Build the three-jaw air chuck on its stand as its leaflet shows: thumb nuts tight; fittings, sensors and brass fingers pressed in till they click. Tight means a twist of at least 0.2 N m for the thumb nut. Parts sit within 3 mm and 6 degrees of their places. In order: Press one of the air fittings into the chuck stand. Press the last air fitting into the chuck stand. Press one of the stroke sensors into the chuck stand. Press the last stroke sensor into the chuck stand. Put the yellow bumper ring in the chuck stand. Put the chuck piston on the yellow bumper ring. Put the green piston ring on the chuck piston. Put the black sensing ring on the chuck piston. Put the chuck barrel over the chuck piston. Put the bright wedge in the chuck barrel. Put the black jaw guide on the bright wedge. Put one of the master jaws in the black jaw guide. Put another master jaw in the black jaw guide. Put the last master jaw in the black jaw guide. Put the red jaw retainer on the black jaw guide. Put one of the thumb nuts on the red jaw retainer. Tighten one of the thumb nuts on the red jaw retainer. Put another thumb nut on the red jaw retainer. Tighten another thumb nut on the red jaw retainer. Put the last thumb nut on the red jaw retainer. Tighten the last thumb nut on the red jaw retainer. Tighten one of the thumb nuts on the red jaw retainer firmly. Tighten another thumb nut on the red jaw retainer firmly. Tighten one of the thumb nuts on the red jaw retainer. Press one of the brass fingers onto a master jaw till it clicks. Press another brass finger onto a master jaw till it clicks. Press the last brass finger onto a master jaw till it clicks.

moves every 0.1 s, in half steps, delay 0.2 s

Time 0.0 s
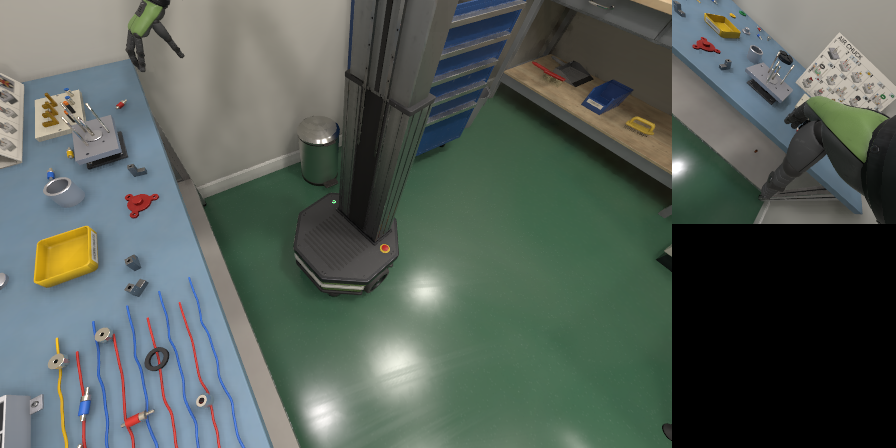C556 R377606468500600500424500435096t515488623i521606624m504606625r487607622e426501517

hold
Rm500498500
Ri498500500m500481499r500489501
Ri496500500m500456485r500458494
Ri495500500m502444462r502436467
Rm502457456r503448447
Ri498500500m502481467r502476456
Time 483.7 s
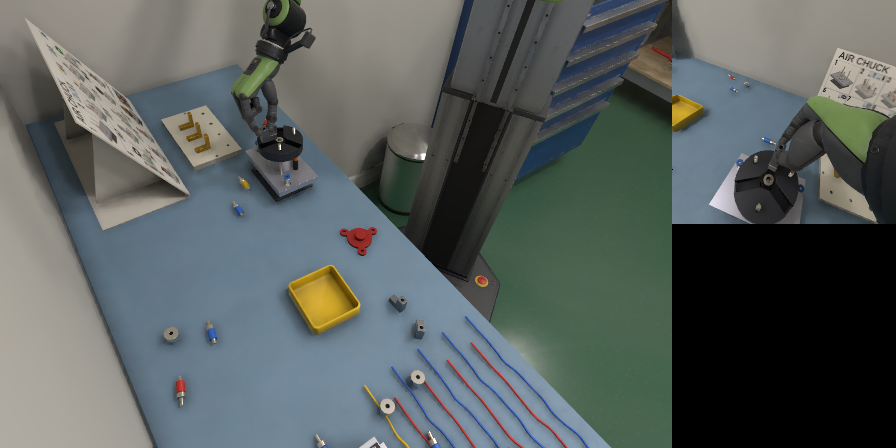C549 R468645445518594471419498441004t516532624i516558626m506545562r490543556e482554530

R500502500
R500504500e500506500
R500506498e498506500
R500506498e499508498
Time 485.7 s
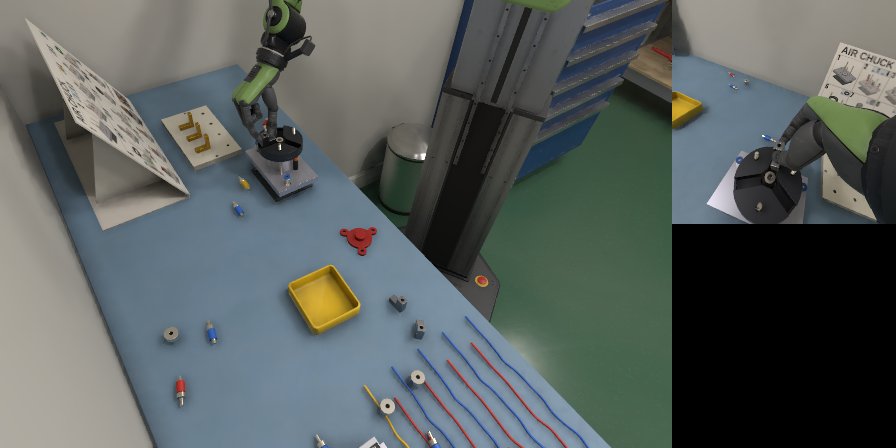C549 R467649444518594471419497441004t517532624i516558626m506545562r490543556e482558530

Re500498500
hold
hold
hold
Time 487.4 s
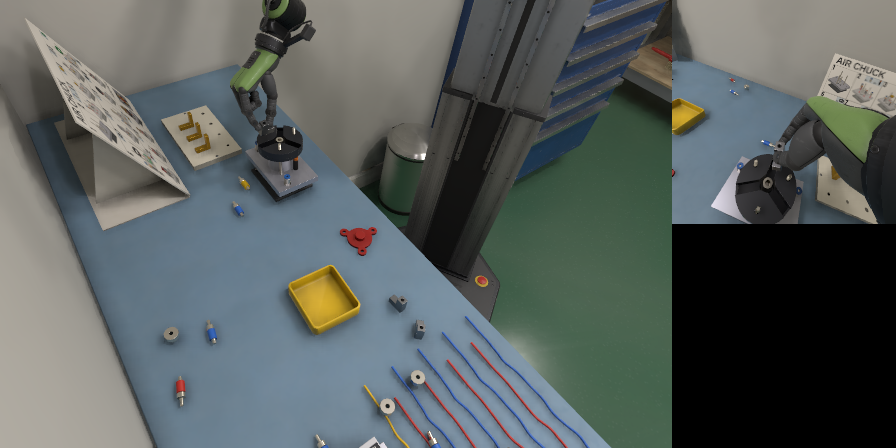C549 R468641444518594471419497441004t516532624i516558626m506545562r490543556e482550530

hold
hold
R504486483495498495500
R509472465488496489500
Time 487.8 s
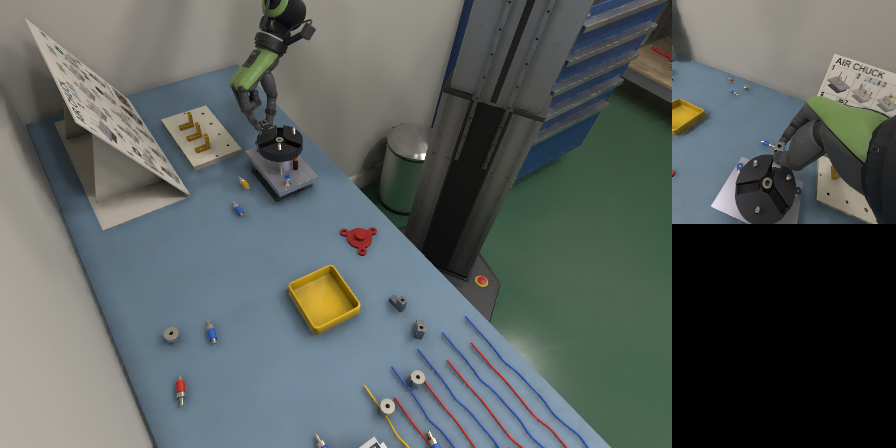C549 R467641444518594471419497441004t516532624i516558626m506545562r490543556e482550530

R510462453485496486500
R513458450484496483500
R514458454484494482500
R516462463488494483500
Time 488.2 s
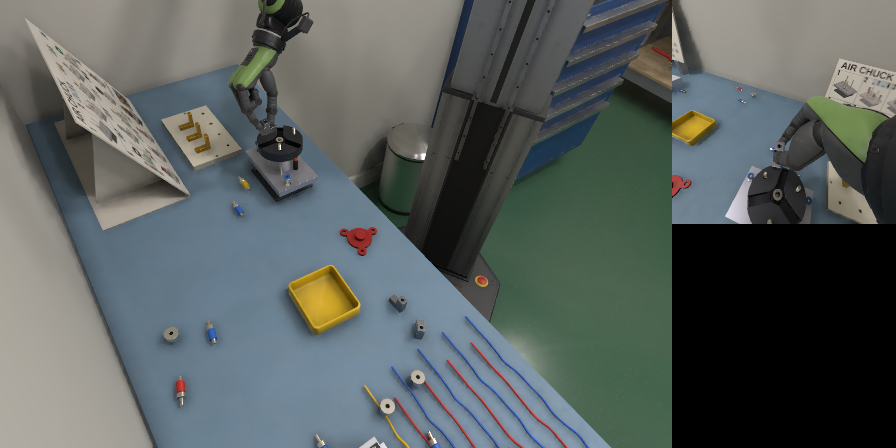C549 R469635437526590464420499440004t516532624i516558626m506545562r490543556e479546526

R513470472491496487500
R510476478492498490500
R505486487
hold
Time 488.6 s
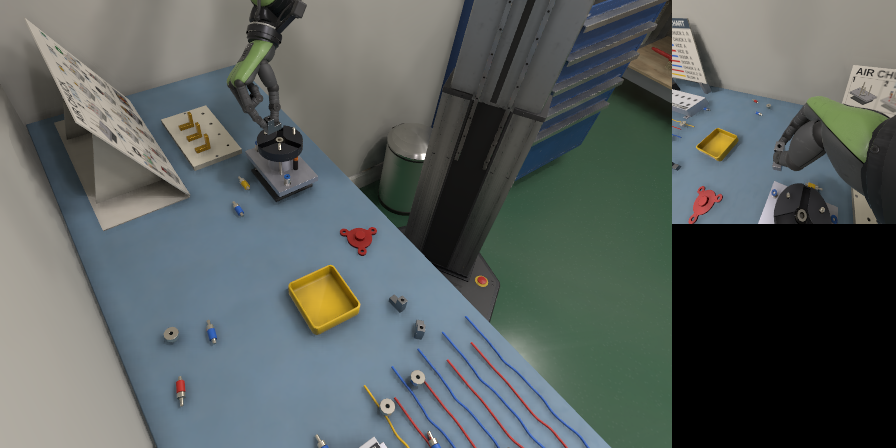C549 R473628430536583459423502437004t516532624i516558626m506545562r490543556e477542523

hold
hold
B500500495
B500500481
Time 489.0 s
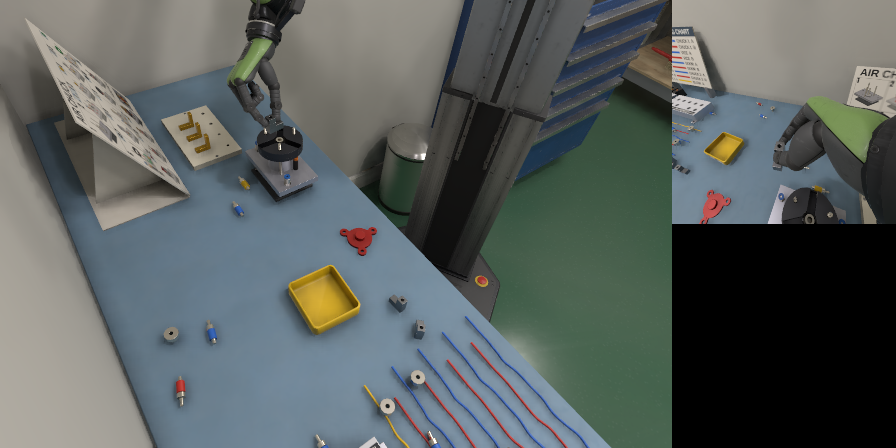C549 R473626428538582457423503437004t516532624i516558626m506545562r490543556e476542522

B500500464
B500500455
R501500504 B500500459
B500500475
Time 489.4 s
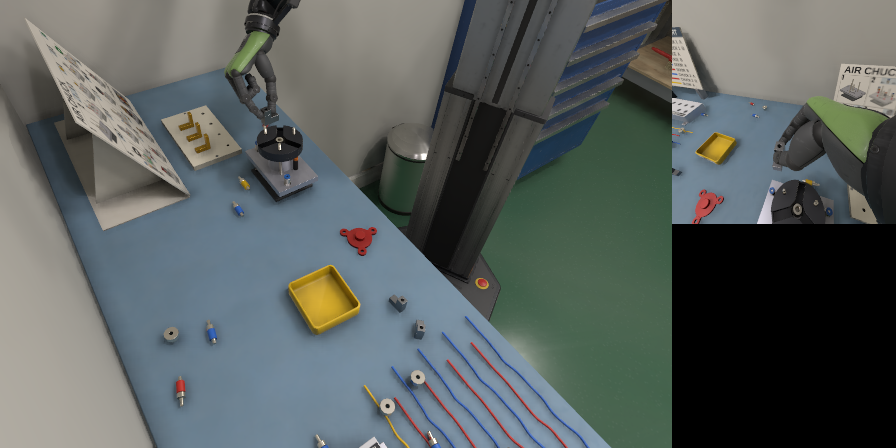C549 R470626437535582455418503442004t516532624i516558626m506545562r490543556e478542528

hold
hold
hold
R500498498
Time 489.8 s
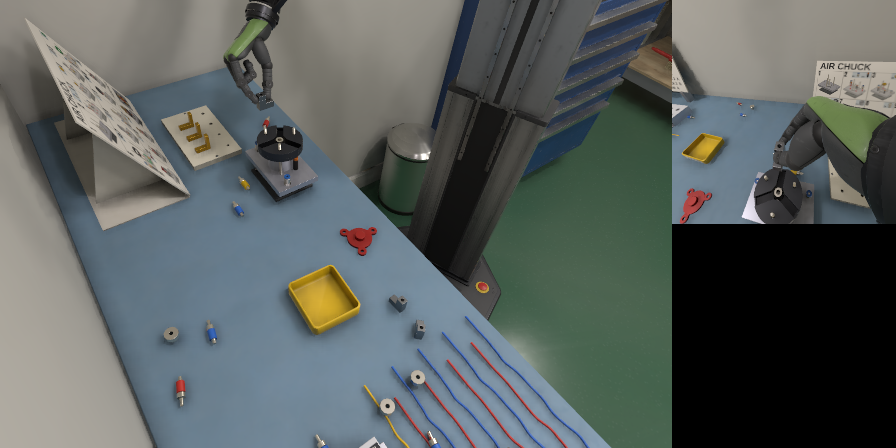C549 R467626446532582452415503447004t516532624i516558626m506545562r490543556e482542538

hold
hold
hold
hold
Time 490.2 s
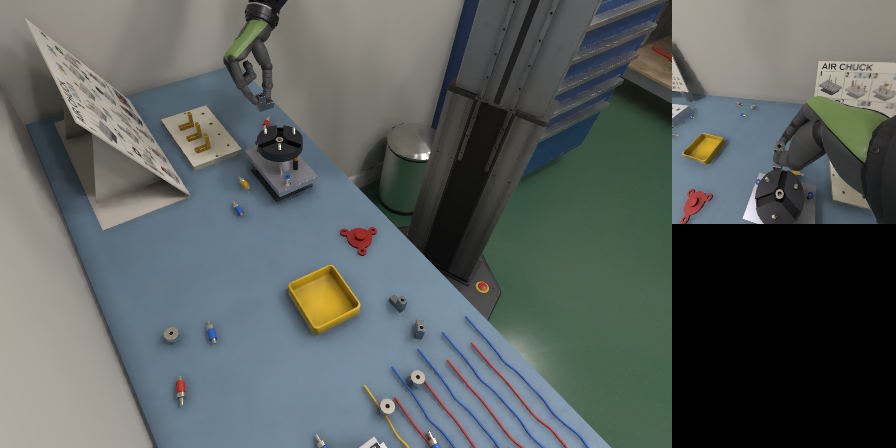C549 R467626445533582452415503447004t516532624i516558626m506545562r490543556e482542538

hold
R500510500e500510500
R500526500e500526500
R500542500e501542502
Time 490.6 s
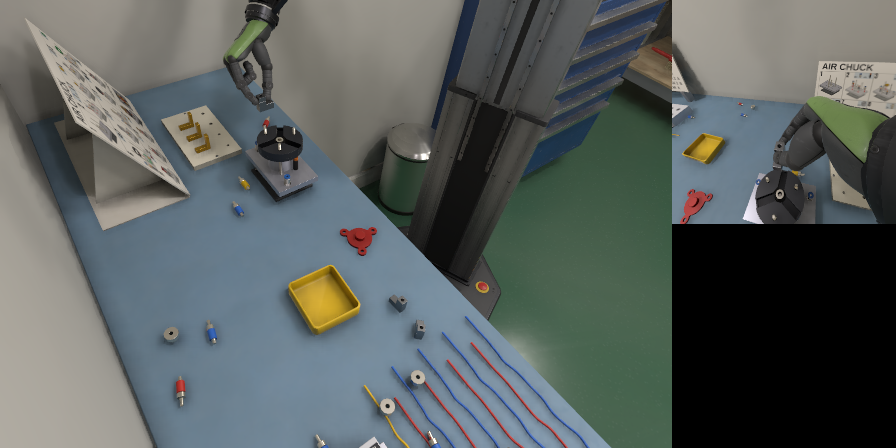C549 R467627445533582453415503447004t516532624i516558626m506545562r490543556e482542538

R500552498e503552505
R500558498e506558508
R500556498e505554505
R499552496e501548502
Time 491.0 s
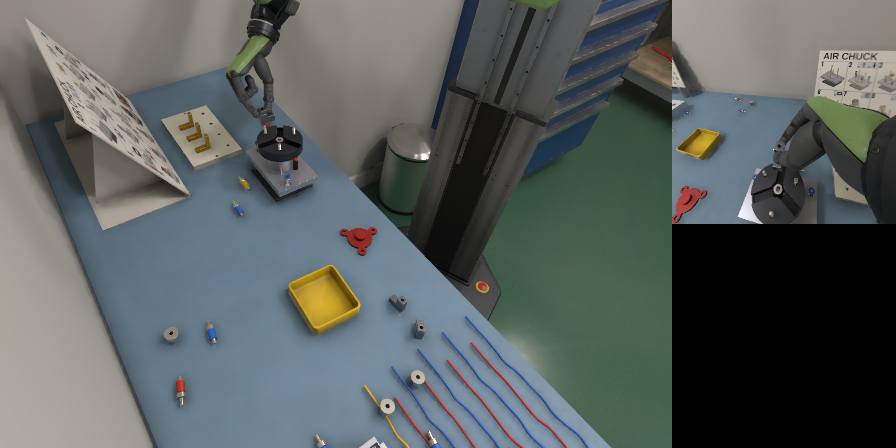C549 R467637445532582452415503447004t516532624i516558626m506545562r490543556e483553539

R500546494e497540497
R500534492e492530490
R500518494e494514492
hold
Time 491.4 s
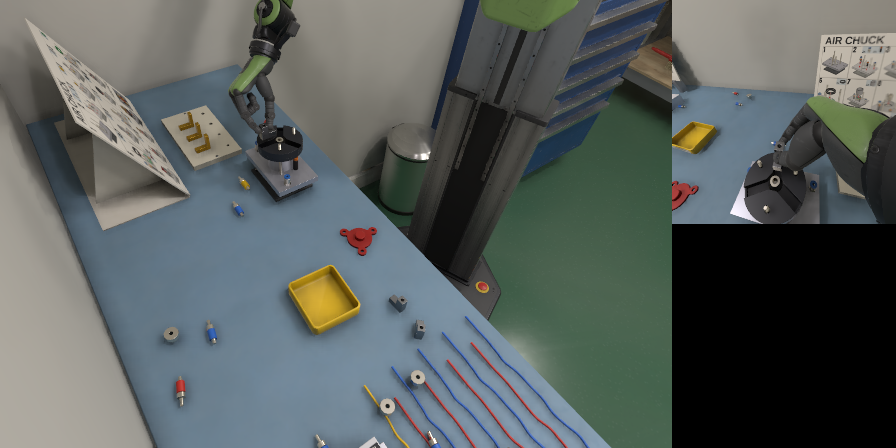C549 R467646446532582452415503447004t516532624i516558626m506545562r490543556e483561539

hold
hold
hold
R500498498
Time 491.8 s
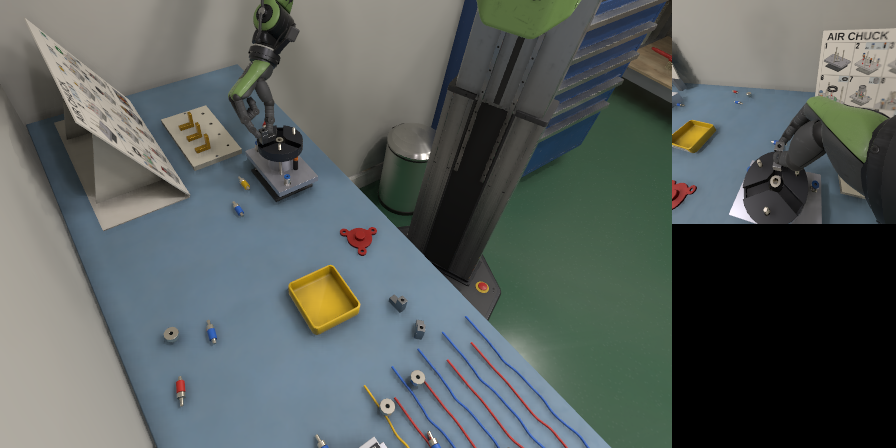C549 R467647445533582453415503447004t516532624i516558626m506545562r490543556e482562538

R501496496
R501496496500498500500
hold
hold
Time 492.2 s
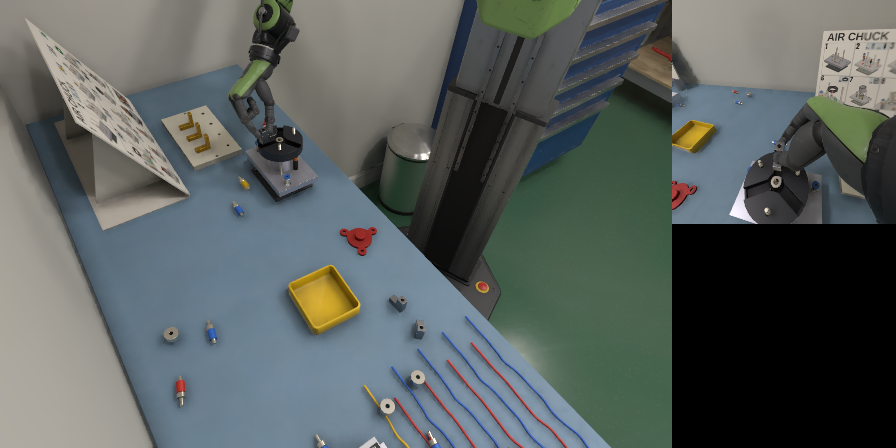C549 R467646444533582453415503447004t516532624i516558626m506545562r490543556e482562538

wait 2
R502502500500502498500
R501502502499502498500
R500502502497500497500
R498500501497500497500
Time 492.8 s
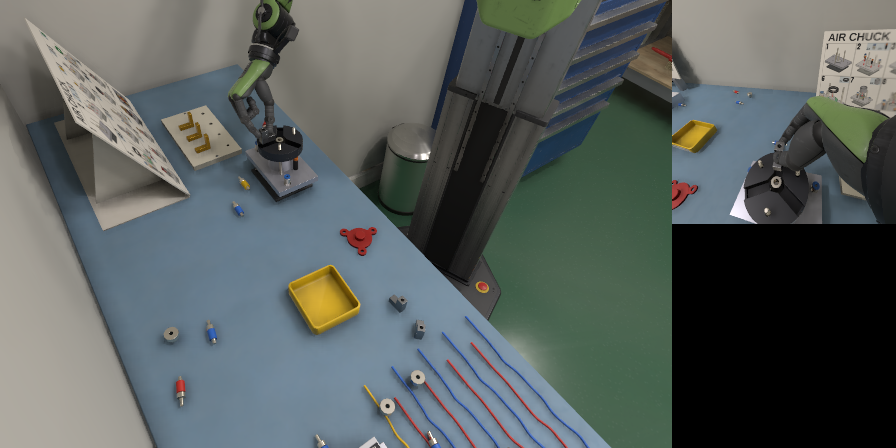C549 R467647445533582453415504447004t516532624i516558626m506545562r490543556e482562538

R500500500
hold
hold
hold
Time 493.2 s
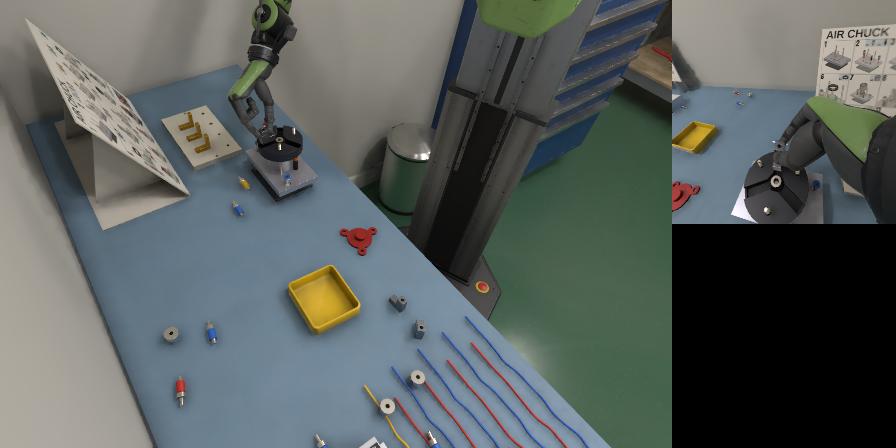C549 R467647445534580451415504447004t516532624i516558626m506545562r490543556e482563538

R500502500
hold
R500504500
R500506500
R500508500
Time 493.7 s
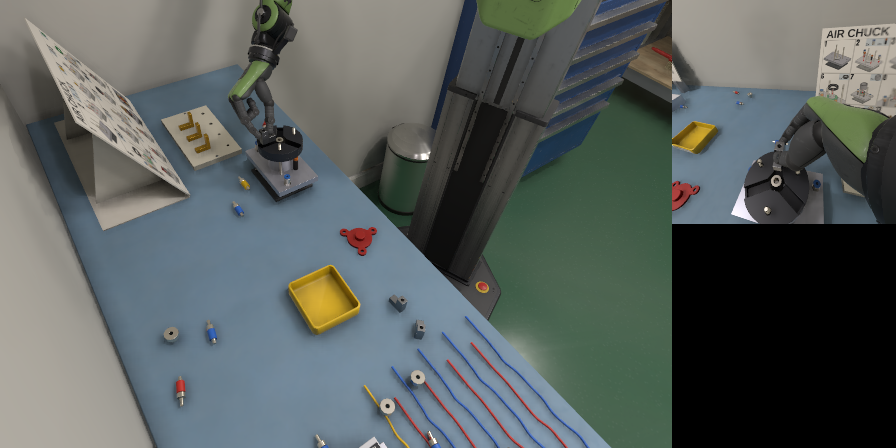C549 R467647445534580451415504447004t516532624i516558626m506545562r490543556e482563538

R500508500
R500508500
R502508499
R502508499
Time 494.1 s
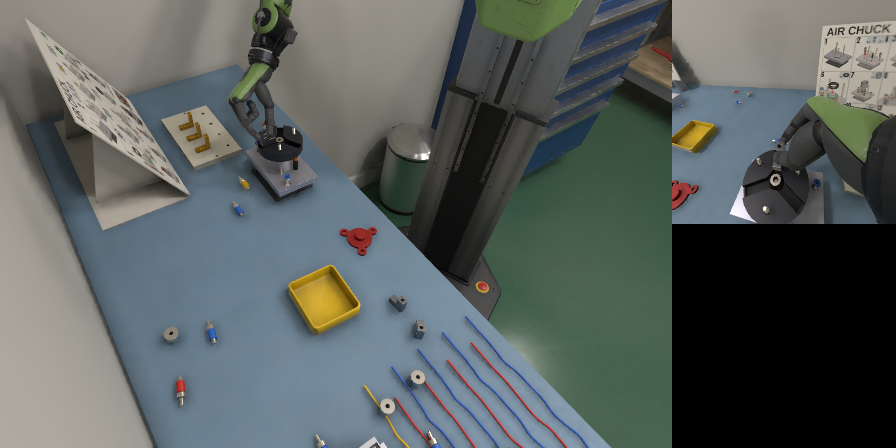C549 R467649445534580451415504447004t516532624i516558626m506545562r490543556e482565538

R500508500
R500508500
R500508500
R500508498
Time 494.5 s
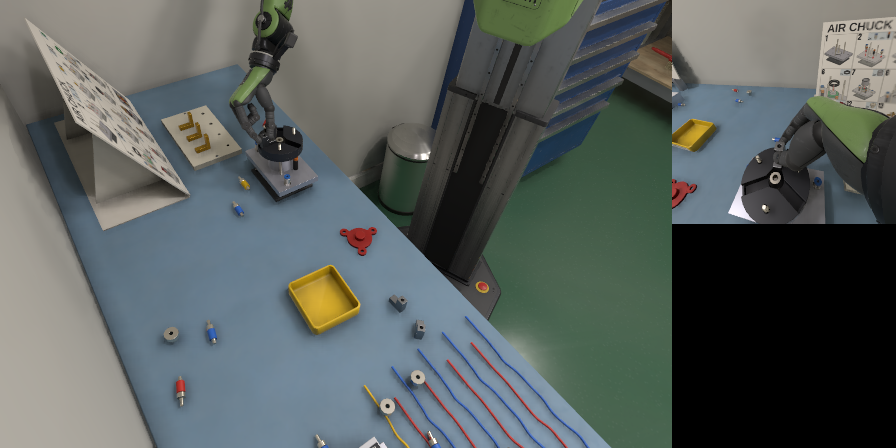C549 R467651445534580451415504447004t516532624i516558626m506545562r490543556e482567538

R500508500
hold
R500504500
hold
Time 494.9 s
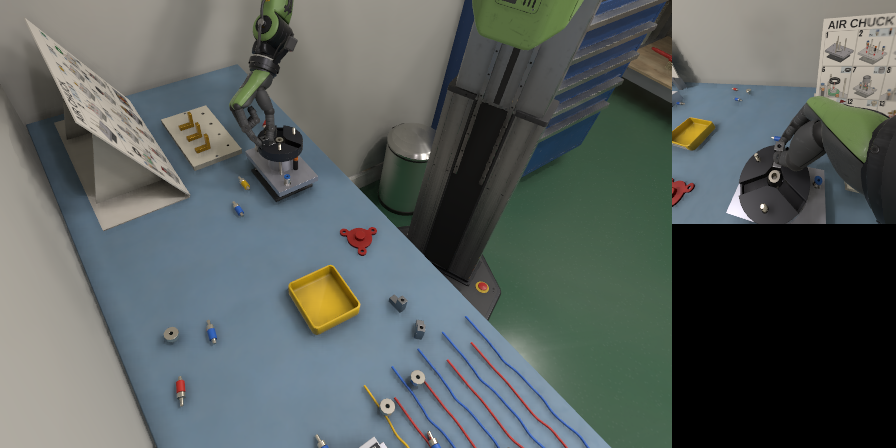C549 R467653445535580451415504447004t516532624i516558626m506545562r490543556e482569538

R500500500
hold
hold
hold
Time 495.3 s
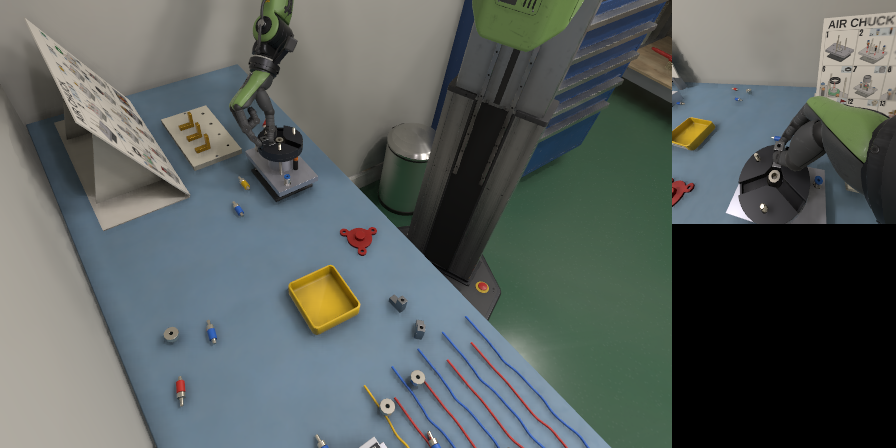C549 R467653445534580451415504447004t516532624i516558626m506545562r490543556e482569538

hold
Ri500493498
Rt500504499i500497499
Rt500499500i501500500
Rt500498500i500502500
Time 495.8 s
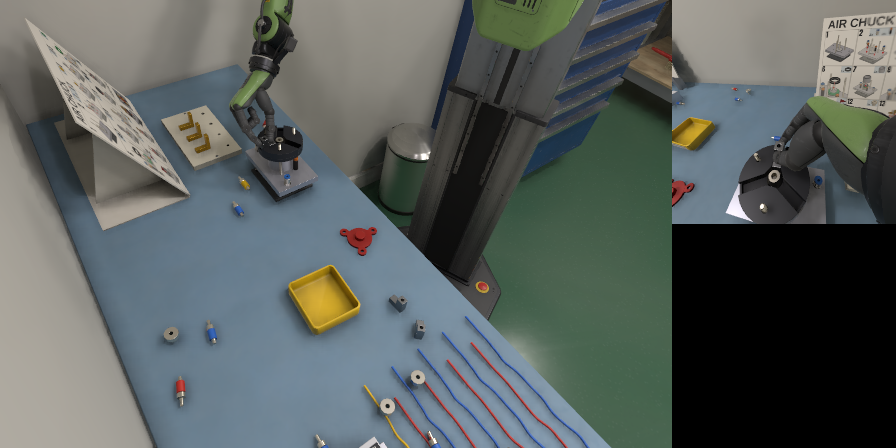C549 R467653445534580451415504447004t516532624i516558626m506545562r490543556e482569538

Rt500497500i500503500
Rt500496500i499504500
Rt499495500i499506500m500499503r500499503
Rt499495500m500499504r500499505
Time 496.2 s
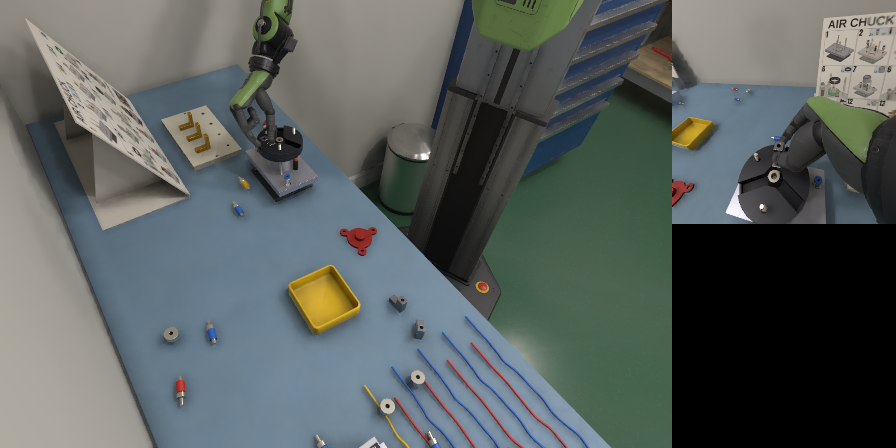C549 R467653445534580451415504447008t516530624i516560626m506545562r490543556e482569538

Rm500499508r500499505
Rt499497500m500500505r500499506
Rm500500503r500499505
Rt499499500m500500502r500499504
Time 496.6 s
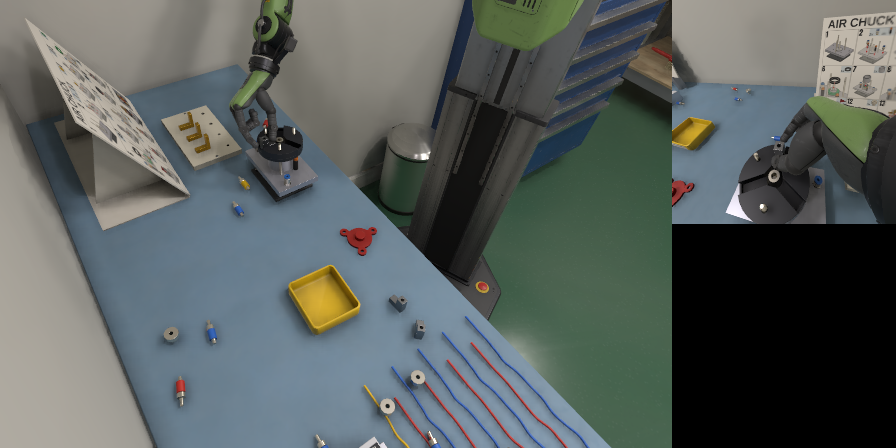C549 R467653445534580451415504447014t516525624i515566626m507543568r490542560e482569538

Rt499499501m500500502r500499503
Rt498500501
Rm500500502
R500500498t498500500m500500502
Rm500500502
Rm500500502
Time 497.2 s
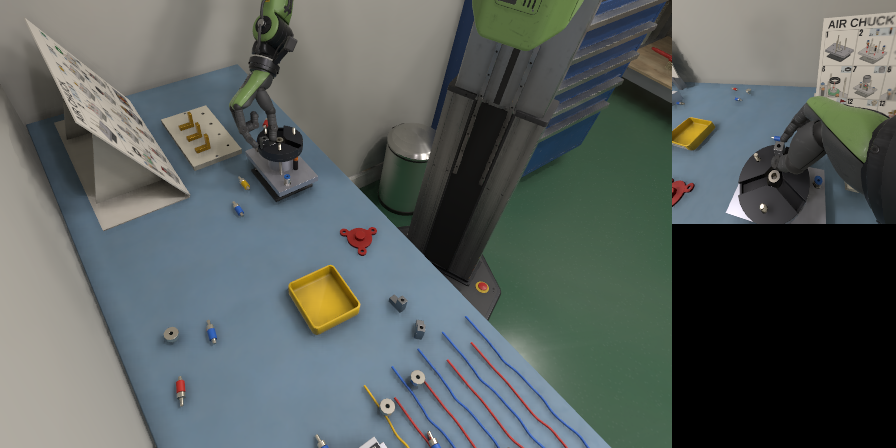C549 R467652445535580451415504447015t515525625i515566626m507543572r490540566e482568538

hold
Rt499501500
R500494500e501496502
R500482500t499501499e501482502
R500464500t500502500e500468500
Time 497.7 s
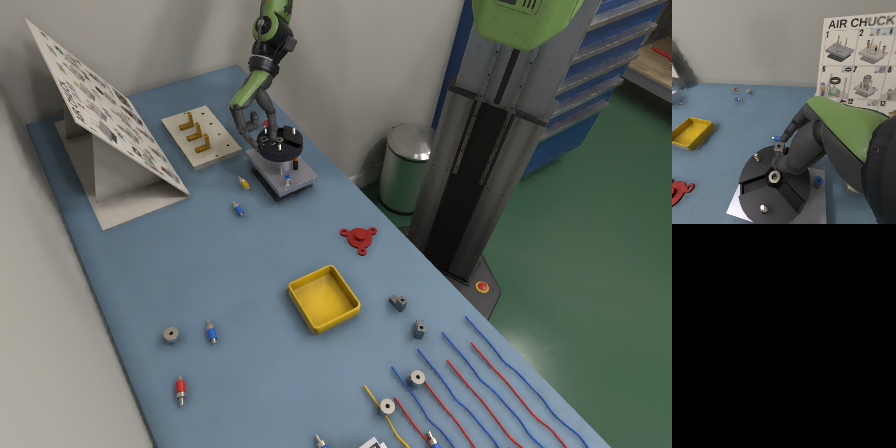C549 R467652445535580451415504447015t515525625i515566626m507543574r490540566e482568538

R502454500t501502500e500456500
R502454500t501502500e501456502
R501466502e501466502
R500482502e501482502
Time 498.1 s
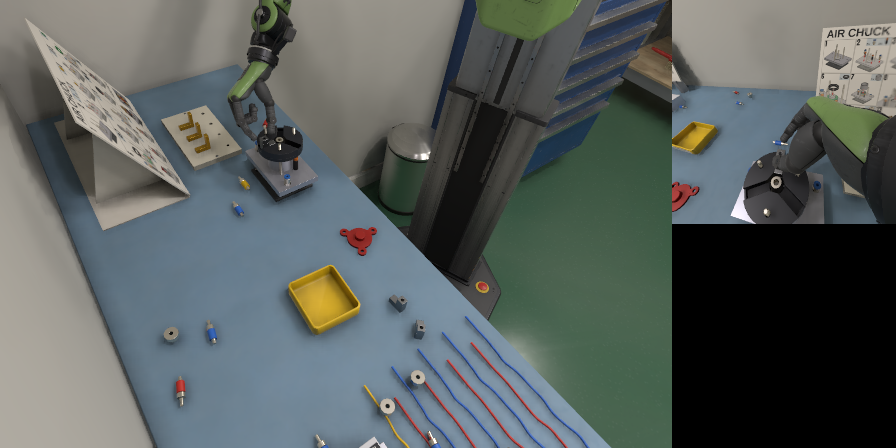C549 R467645444534580451415504447013t514527625i515566626m507543574r490540566e482560538

hold
hold
R500500498
hold
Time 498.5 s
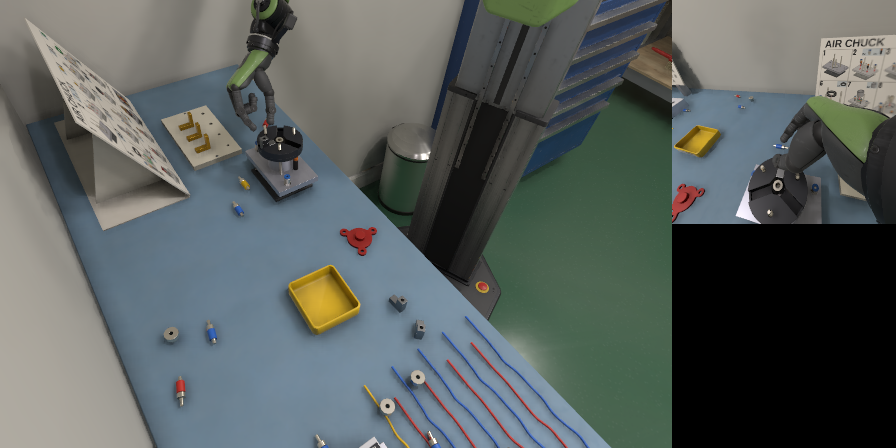C549 R467641445534580451415504447012t515528624i515566626m507543574r490540566e482557538

hold
B500500504
B500500512
B500500524
B500500535
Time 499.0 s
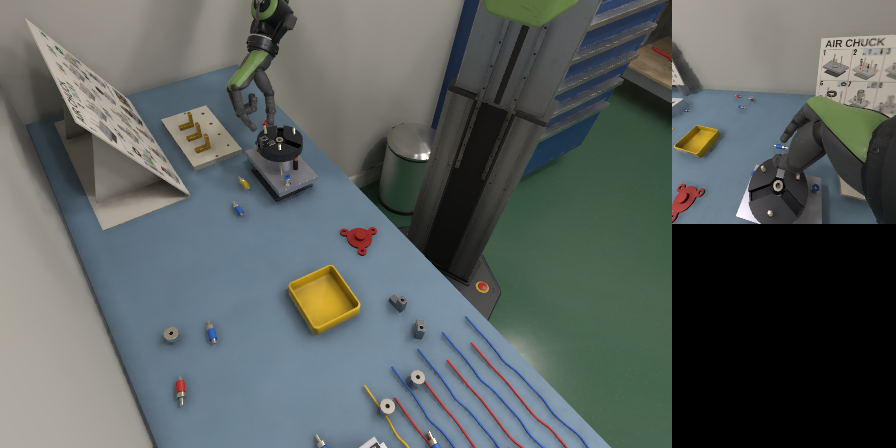C549 R467641444535580451415504447012t515528624i515566626m507543574r490540566e482557538

R501498496 B500500544
B500500553
B500500561
B500500568
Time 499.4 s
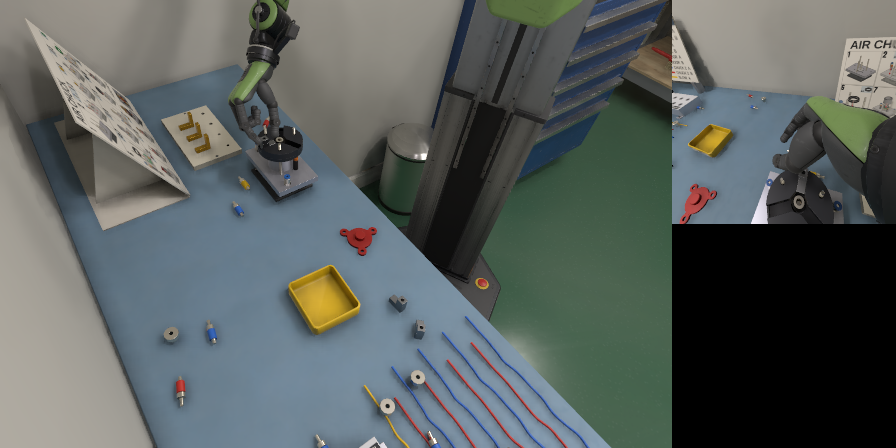C549 R471641432539580455421504439012t515528624i515566626m507543574r490540566e478557527

R502500499 B500500573
B500500578
B500500580
B500500582
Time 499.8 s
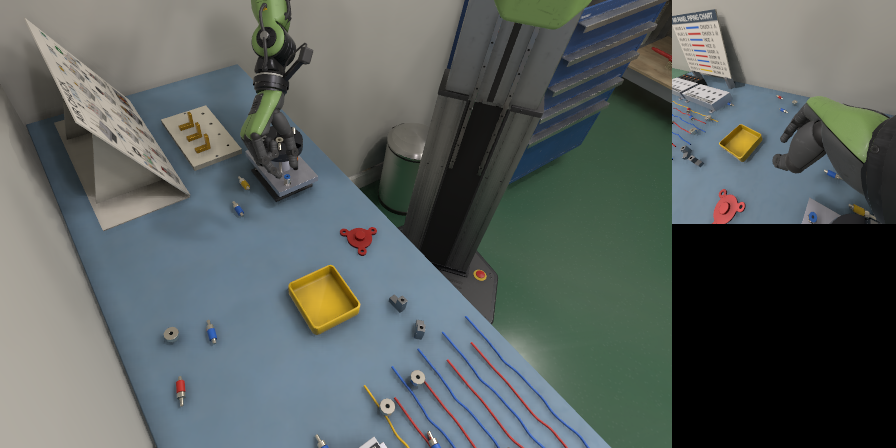C549 R484641408547580463434504425012t515528624i515566626m507543574r490540566e472557502

B500500582
B500500581
B500500577
B500500574
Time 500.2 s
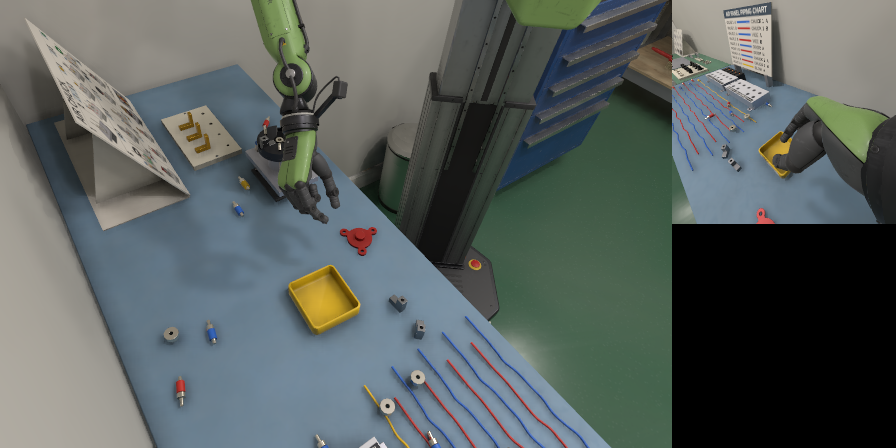C549 R506641383555580475454504411012t515528624i515566626m507543574r490540566e471557471

B500500568
B500500561
B500500553
B500500544
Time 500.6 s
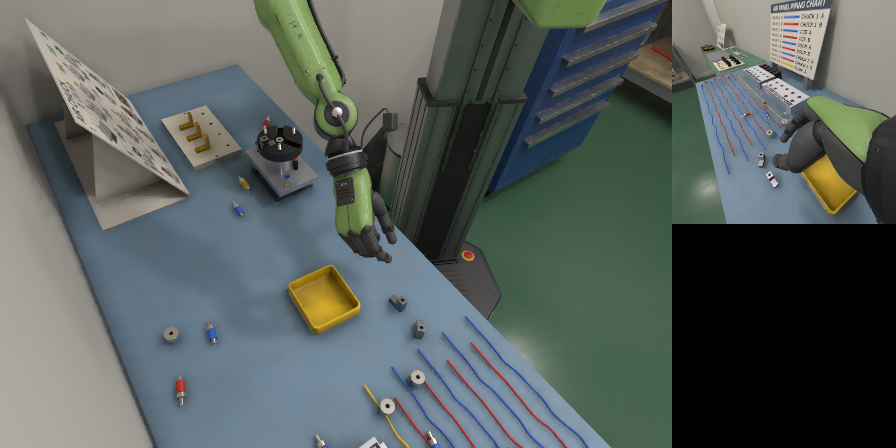C549 R530641365559580488474504403012t515528624i515566626m507543574r490540566e477557444

B500500534
B500500524
R498500501 B500500513
hold
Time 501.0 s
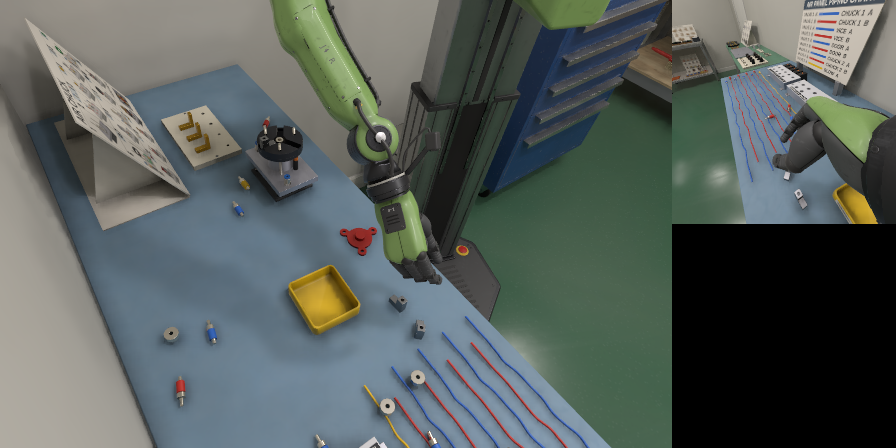C549 R548641356560580497488504401012t515528624i515566626m507543574r490540566e485557426

hold
hold
R500500500
hold
